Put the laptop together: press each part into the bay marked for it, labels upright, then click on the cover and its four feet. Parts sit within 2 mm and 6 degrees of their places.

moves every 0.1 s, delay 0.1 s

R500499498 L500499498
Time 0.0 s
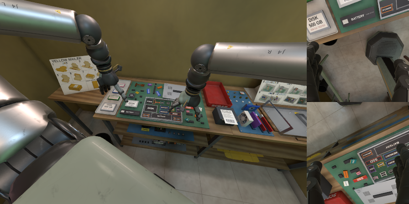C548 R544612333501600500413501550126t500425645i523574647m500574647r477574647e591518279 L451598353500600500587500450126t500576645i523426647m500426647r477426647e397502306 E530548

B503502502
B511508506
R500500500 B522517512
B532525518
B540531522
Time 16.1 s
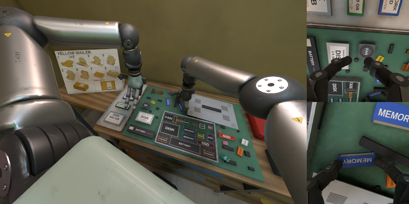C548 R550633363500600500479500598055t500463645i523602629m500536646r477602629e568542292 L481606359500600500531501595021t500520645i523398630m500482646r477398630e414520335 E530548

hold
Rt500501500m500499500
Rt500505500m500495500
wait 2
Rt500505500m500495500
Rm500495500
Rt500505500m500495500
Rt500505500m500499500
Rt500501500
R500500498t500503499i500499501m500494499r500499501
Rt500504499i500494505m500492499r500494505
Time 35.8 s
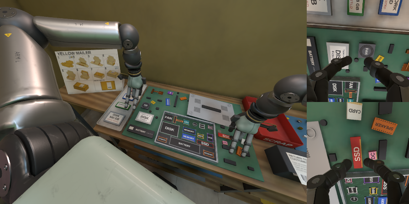C548 R601623309500600501469501405020t500480645i523603629m500518647r477603629e627520245 L481606359500600500531501595021t500520645i523398630m500482646r477398630e413520335 E530548

hold
hold
R500505500t500501501m500498500
R500511500t500504501m500496500
R499513499t500503499i500498502m500494498r500499501
R499512499500500499500t500501500i500499500m500498500r500499500
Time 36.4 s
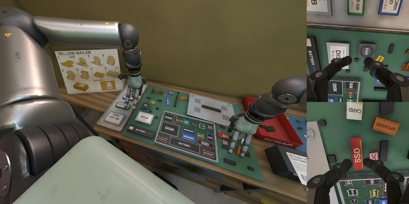C548 R601626309500600501469501405016t500482645i523603629m500515647r477603629e627522247 L481606359500600500531501595021t500520645i523398630m500482646r477398630e413520335 E530548

R499510499t500502499m500498499
R500507499t500505499i500497502m500495498r500499501
R500504500t500501500i500502499m500499500r500503497
R500503499t500502499i500501500m500496499r500502498
Rt500499501i500502499m500503502r500504496
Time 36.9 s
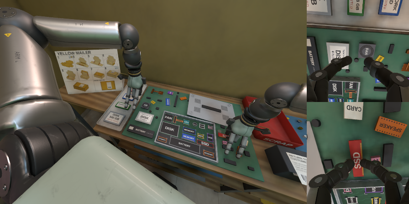C548 R601631310501600501469502405008t500485644i523602630m500511645r477600632e627524248 L481606359500600500531501595021t500520645i523398630m500482646r477398630e413520335 E530548

Rm500504502
Rm500505502r500504496
Rm500506503
Rt500501500m500503502
R500500499t500505500m500498501
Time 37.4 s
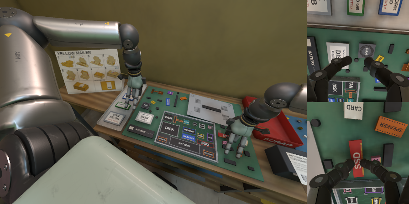C548 R601631310501600501469502405008t500485645i523602630m500511646r477599633e627524248 L481606359500600500531501595021t500520645i523398630m500482646r477398630e413520335 E530548

Rm500497501
R500500499t500505500
Rt500505500m500496500
Rt500503500m500495500
R500500499t500500499
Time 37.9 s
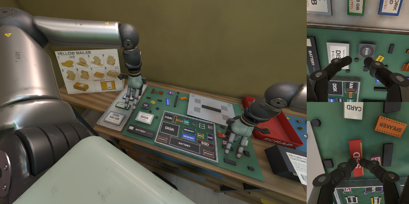C548 R601630310501600501469502405002t500489645i523602630m500509647r477598633e627524248 L481606359500600500531501595021t500520645i523398630m500482646r477398630e413520335 E530548

Rt500503499m500498499
Rt500505498i500498501m500495498r500502498
Ri500496503r500499501
Ri500495504m500496498r500498502
Rt500505498i500497502m500496498r500498501
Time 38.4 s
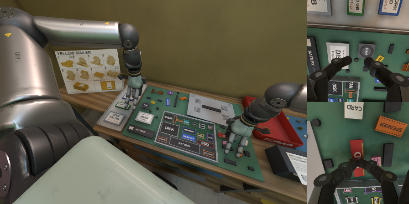C548 R601630310501600501469502405000t500491645i523596635m500505646r477597634e627524248 L481606359500600500531501595021t500520645i523398630m500482646r477398630e413520335 E530548

R500500499r500498501
Ri500501499r500498501
R500501499r500495503
Rr500494504
Rr500494504
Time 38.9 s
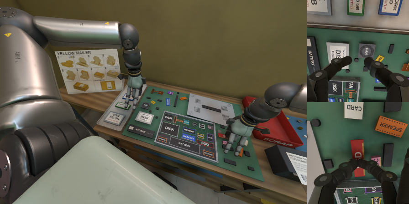C548 R601630310501600501469502405000t500492645i523590639m500506645r477591638e627524248 L481606359500600500531500595021t500520645i523398630m500482646r477398630e413520335 E530548

hold
hold
R500500499t500503499i500503498m500497499r500501500
R500499499t500499500i500504497m500501500r500507495
R500497499t500494500i500509493m500506501r500512492
R500494498t500493500i500507494m500508501r500513490
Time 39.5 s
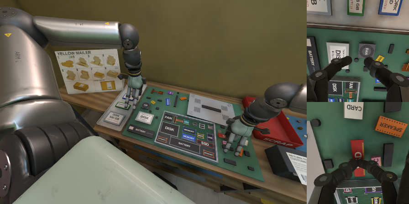C548 R601630310501600501469502405000t500491645i523591638m500507646r477591638e627524248 L481606359500600500531501595021t500520645i523398630m500482646r477398630e413520335 E530548

R500490498
R500487497i500505496
R499486497
R499488498
R500492499i500504497
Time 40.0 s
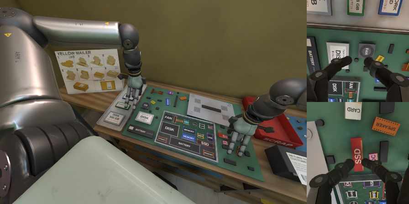C548 R600625309501600501469502405011t500485645i523597634m500514647r477602630e627521246 L481606359500600500531501595021t500520645i523398630m500482646r477398630e413520335 E530548

Ri500504497
Ri500504496
Ri500503497
R500501499i500504497
R500505499
R500510499i500503497
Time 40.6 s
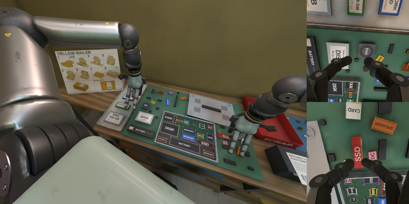C548 R601624309501600501469502405012t500485645i523601631m500514647r477602630e627521246 L481606359500600500531501595021t500520645i523398630m500482646r477398630e413520335 E530548

R500512498
R500511498
R500509498
R500507499500501500500
R500505499
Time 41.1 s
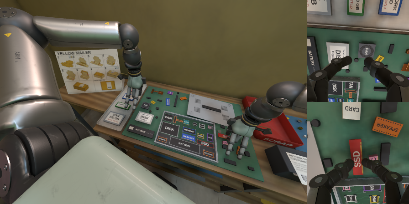C548 R601630309501600501468501405012t500485645i523603629m500514647r477602630e628524248 L481606359500600500531501595021t500520645i523398630m500482646r477398630e413520335 E530548

R500503499
R500502499
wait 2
Rt500501501
R500500498t500504500
R500499498
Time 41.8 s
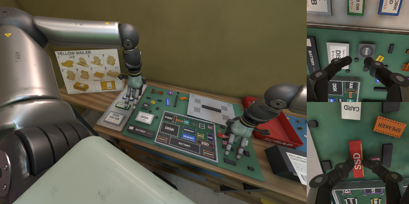C548 R601631309502600501468502405011t500486645i523603629m500514647r477602630e628525248 L481606359500600500531501595021t500520645i523398630m500482646r477398630e413520335 E530548

R500500498t500505500
Rt500505500
Rt500505500
Rt500506500
Rt500502499m500497499
Rt500505498i500496503m500491497r500498501
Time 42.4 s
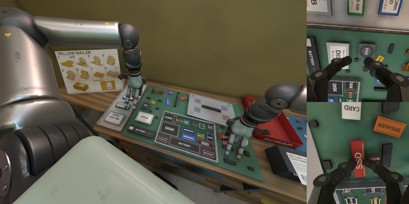C548 R601631309502600501468502405007t500491645i523603629m500516647r477602630e628525248 L481606359500600500531501595021t500520645i523398630m500482646r477398630e413520335 E530548

Ri500494505r500496504
Ri500494505r500494505
R500500499i500494505r500494505
Ri500494505r500494505
Ri500493505r500495504
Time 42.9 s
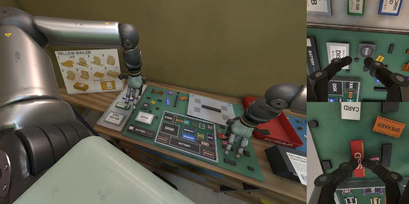C548 R601631309501600501468501405004t500491645i523596634m500513646r477597634e628525248 L481606359500600500531501595021t500520645i523398630m500482646r477398630e413520335 E530548

hold
Rr500499500
Ri500497502r500501499
hold
hold
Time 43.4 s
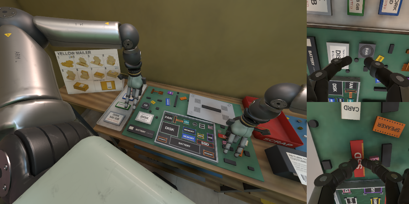C548 R601631309501600501468501405004t500491645i523589639m500513646r477590639e628525248 L481606359500600500531501595021t500520645i523398630m500482646r477398630e413520335 E530548

R500499499
R500496499
R497492498
R492488497
R485483495
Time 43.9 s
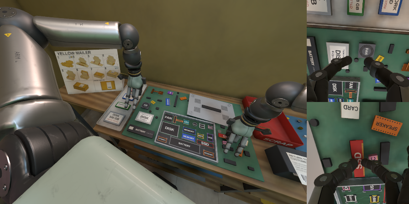C548 R599628308501600501468501405004t500491645i523587641m500513646r477590639e627523247 L481606359500600500531501595021t500520645i523398630m500482646r477398630e413520335 E530548

R478480494500499500500
R471486491
R464493490
R462497489500500501500
R462499489
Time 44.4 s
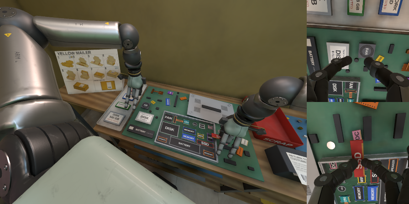C548 R582622304501600501469501405004t500491645i523587641m500513646r477590639e624519250 L481606359500600500531501595021t500520645i523398630m500482646r477398630e413520335 E530548

R468500490e489496513
R475501492500499500500
R483506494
R490510496
R496510498
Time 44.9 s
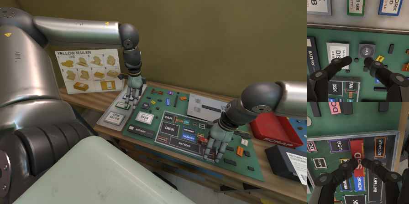C548 R570624301501600501469501405004t500491645i523587641m500513646r477590639e620519256 L481606359500600500531501595021t500520645i523398630m500482646r477398630e413520335 E530548

R500508498
hold
R500500499
hold
hold
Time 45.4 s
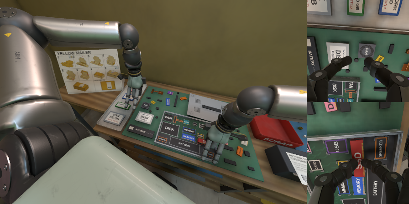C548 R570626301501600501469501405004t500491645i523587641m500513646r477590639e620521257 L481606359500600500531501595021t500520645i523398630m500482646r477398630e413520335 E530548

R500503499
R499506499
R499507499
R500506499
R501505499501500500500
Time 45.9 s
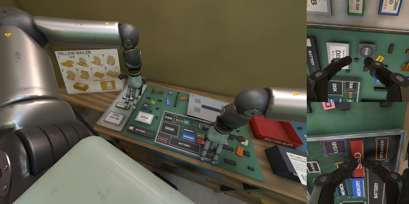C548 R570629301501600501469501405004t500491645i523587641m500513646r477590639e620523258 L481606359500600500531501595021t500520645i523398630m500482646r477398630e413520335 E530548

R500505499
R500505499
R500507499
R500509499
R500510499
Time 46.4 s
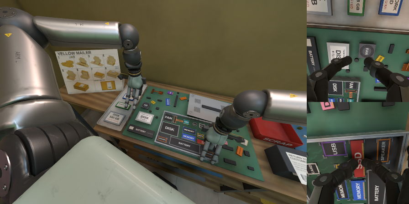C548 R570631301501600502469502405004t500492645i523587641m500514646r477590639e620524259 L481606359500600500531500595021t500520645i523398630m500482646r477398630e414520336 E530548

R500511499
hold
hold
R500505498t500502499i500501499m500493499r500503498
R500500499500500500500t500497500i500507495m500496500r500504497
R500497499t500493501i500512491m500501501r500510492
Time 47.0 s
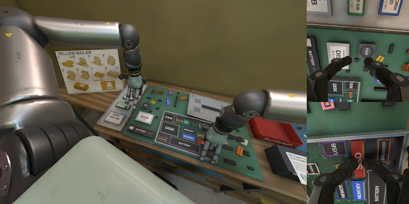C548 R570630301501600502469502405005t500491644i523588640m500514646r477591639e620524259 L481606359500600500531501595021t500520645i523398630m500482646r477398630e414520335 E530548

R501495499t500491501i500513490m500502501r500507494
R503491498501498500500r500507495
R506487497501494500500i500505496
R512485495500489500500
R518487494500485500500r500505496e507489483
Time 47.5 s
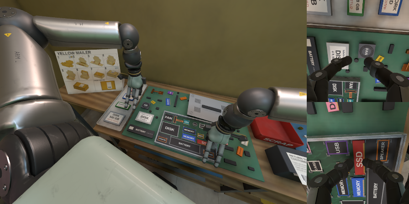C548 R572626300501600502476503403015t500483645i523602629m500516647r477598633e622521255 L481605359500600500531501595021t500520645i523398630m500482646r477398630e413520335 E530548

R526490493500479500500
R531494492500474500500
R533498491500472500500
R533499490499472500500
R534499491499471500500
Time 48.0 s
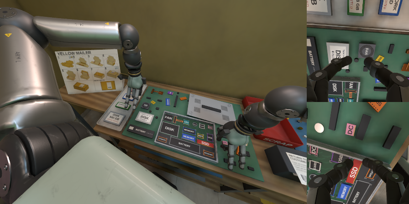C548 R587623297500600502520502402015t500483645i523603629m500516647r477602630e629519241 L481606359500600500531501595021t500520645i523398630m500482646r477398630e413520335 E530548

R534499491500471500500e509499477
R533500491500471500500e510505479
R532500491500472500500e511511481
R528500492500476500500e509508483
R521500494500482499500
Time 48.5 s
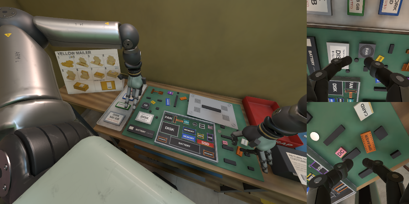C548 R605623293498600501567502426015t500483645i523603629m500516647r477602630e634521229 L481606359500600500531501595021t500520645i523398630m500482646r477398630e413520335 E530548

R513500496500488499500
R507500498500493499500
R503502498500496500500
R501503499
R500502499
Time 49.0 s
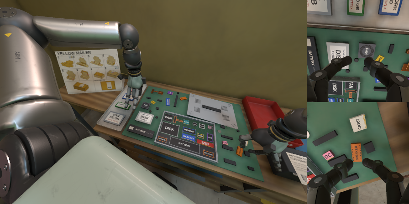C548 R610624291498600500579502438015t500483645i523603629m500516647r477602630e635522227 L481606359500600500531501595021t500520645i523398630m500482646r477398630e413520335 E530548

hold
hold
hold
hold
R499505499t500502499m500497499
R499511499501500499500t500505498i500496504m500493498r500498502e503511504
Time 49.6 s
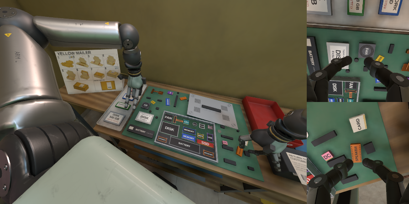C548 R610625291498600500579502438015t500483645i523603629m500515647r477602630e635522227 L481606359500600500531501595021t500520645i523398630m500482646r477398630e413520335 E530548

R499513499t500502499i500499500m500498499r500500499e506515501
R500512499501501500500t500504499i500497502m500495498r500498501e505514501
R500509500t500499501i500502498m500503501r500501499e502508503
R500507499r500502498e501505503
R499504499m500503502r500503498
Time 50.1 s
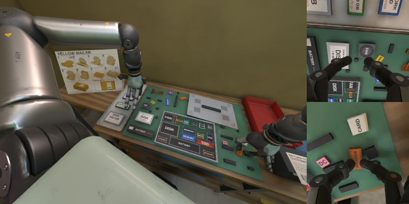C548 R610631291499600502578502438009t500485644i523602630m500513646r477599633e637528228 L481606359500600500531501595021t500520645i523398630m500482646r477398630e413520335 E530548

R499503499r500504496
hold
R500501499
hold
Rt500498501
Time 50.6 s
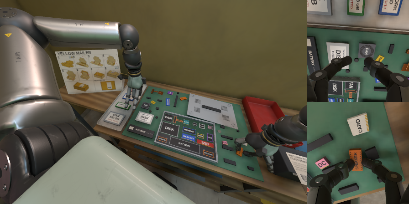C548 R610632292499600502578502438011t500485644i523602629m500514647r477603629e637529228 L481606359500600500531500595021t500520645i523398630m500482646r477398630e413520335 E530548

Rt500500501m500497500
R500500499t500504501m500494500
hold
Rt500505500m500500499
Rt500506500
R500500498t500502499m500496499
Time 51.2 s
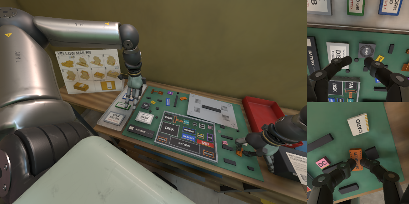C548 R610631292499600502578502438005t500489645i523602629m500511647r477603629e637528228 L481606359500600500531501595021t500520645i523398630m500482646r477398630e413520335 E530548

Rt500504498i500497502m500491498r500497503
Ri500494505m500491497r500495504
Ri500494505r500494505
Ri500495504m500492497r500494505
Ri500494505r500494505
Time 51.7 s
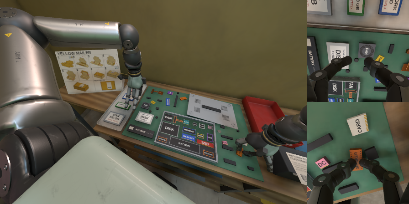C548 R610631291499600502578502438004t500488645i523598633m500510647r477598632e637528228 L481606359500600500531501595021t500520645i523398630m500482646r477398630e413520335 E530548

Ri500493505r500493505
R499499499i500493504r500494504
R499496499
R497492499500502500500i500497502r500496503
R493489499500505500500
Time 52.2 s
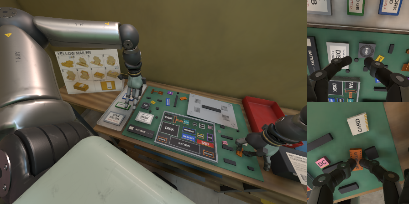C548 R610630291499600502578502437004t500488645i523588639m500510647r477590639e637528228 L481606359500600500531501595021t500520645i523398630m500482646r477398630e413520335 E530548

R488486498500510500500
R482486497500515500500r500499500
R475489497500521500500r500501499
R470493497500526500500
R467497497500528500500r500499500
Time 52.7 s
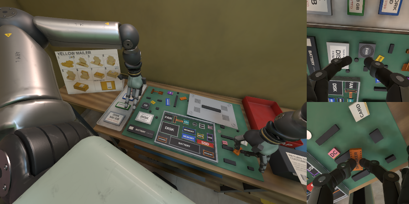C548 R600624291500600502557502418004t500488645i523587641m500510647r477588640e635525231 L481606359500600500531501595021t500520645i523398630m500482646r477398630e413520335 E530548

R467499496500528500500e492496519
R467499496500529500500e491496521
R466499496500530501500e490498522
R467500496500529501500e489499523
R469500496500527501500
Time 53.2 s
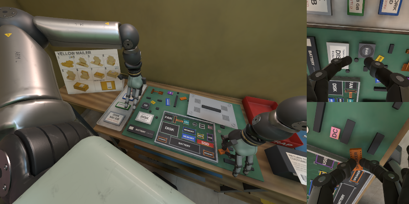C548 R582624289501600502506502400004t500488645i523587641m500510647r477586641e630523242 L481606359500600500531500595021t500520645i523398630m500482646r477398630e413520335 E530548

R473499497500523501500
R479500497500519500500
R486500498500513500500
R492500498500508501500
R497502498
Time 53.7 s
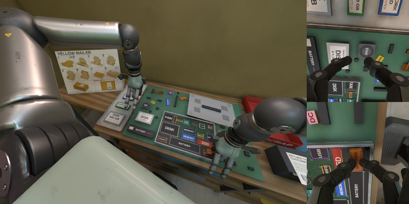C548 R570624288501600501471502404004t500488645i523587641m500510647r477586641e626524250 L481606359500600500531501595021t500520645i523398630m500482646r477398630e413520335 E530548

R499504498
R500503499
hold
R500500499
hold
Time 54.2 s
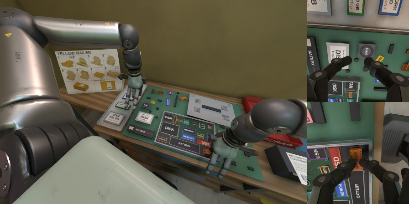C548 R570625288501600501470502405004t500488645i523587641m500510647r477586641e626525250 L481606359500600500531501595021t500520645i523398630m500482646r477398630e413520335 E530548

R500500499
R500503499
R499506500
R499507500
R500506499
R500504498
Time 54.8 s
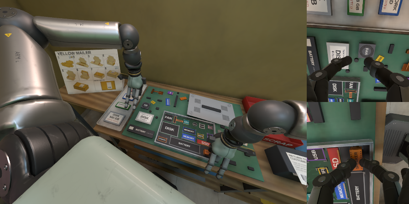C548 R569628288501600501470501405004t500488645i523587641m500510647r477586641e626527252 L481606359500600500531501595021t500520645i523398630m500482646r477398630e413520335 E530548

R500503499
R500503499
R500504499
hold
hold
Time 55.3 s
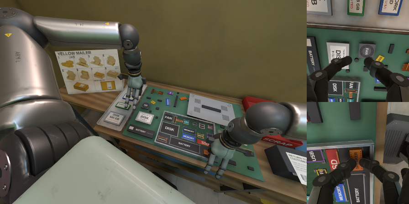C548 R569629288501600502470502405004t500488645i523587641m500510647r477586641e626527253 L481606359500600500531500595021t500520645i523398630m500482646r477398630e414520335 E530548

R500501499i500501499m500493498r500502499
R500499499t500501499i500507495m500497499r500508496
R500497499t500498500i500513491m500501500r500511493
R500495499t500497500i500514490m500503500r500513490
R503490502501501500500t500497500m500504500r500505495
R506488506501502500500m500503500e499490495
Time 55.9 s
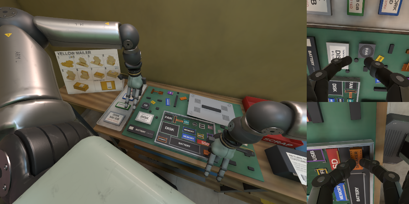C548 R569628288501600501470502405007t500487645i523600631m500511647r477596635e626526251 L481606359500600500531501595021t500520645i523398630m500482646r477398630e413520335 E530548

R512490513500503500500m500501500r500503498e500493496
R519494520500505500500e501499497
R526497527500508500500r500504497e501502499
R532498533500509500500r500505496
R534498536500510500500
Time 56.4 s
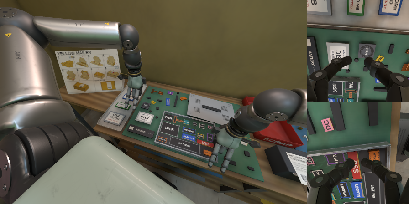C548 R579624299501600501460502408010t500485645i523602630m500513647r477600632e627525250 L481606359500600500531501595021t500520645i523398630m500482646r477398630e413520335 E530548

R533499535500510500500
R528500530500508499500
R521500524501506499500
R513499515501504500500
R508500508500503500500
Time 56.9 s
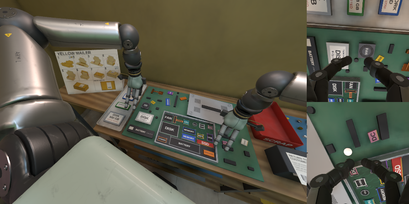C548 R593624315501600501448501415010t500485645i523602630m500513647r477602629e625527253 L481606359500600500531501595021t500520645i523398630m500482646r477398630e413520335 E530548

R504503503
R501505500
R500504499
hold
hold
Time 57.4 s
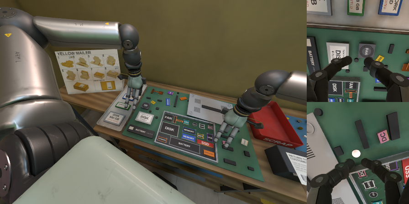C548 R596626318501600501445501416010t500485645i523602630m500513647r477602629e625528255 L481606359500600500531501595021t500520645i523398630m500482646r477398630e413520335 E530548

hold
R501504499501503500500
R501509499501506500500e499504503
R501512499500508500500
R501512499500508499500
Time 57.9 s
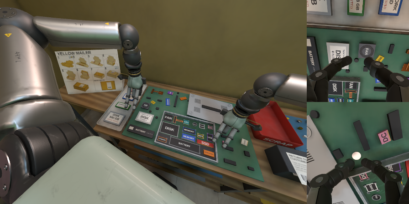C548 R596629318502600501439502421010t500485645i523602630m500513647r477602629e625529255 L481606359500600500531501595021t500520645i523398630m500482646r477398630e413520335 E530548

R501510499
R500507499
R500504499
R500503499
hold
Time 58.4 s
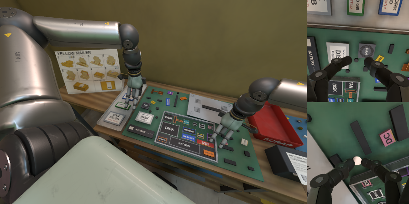C548 R596633318502600501436502423010t500485645i523602630m500513647r477602629e625532256 L481606359500600500531501595021t500520645i523398630m500482646r477398630e413520335 E530548

hold
Rt500502500m500498500
Rt500505500m500495500
hold
Rt500506500m500494500
Rt500506499m500500499
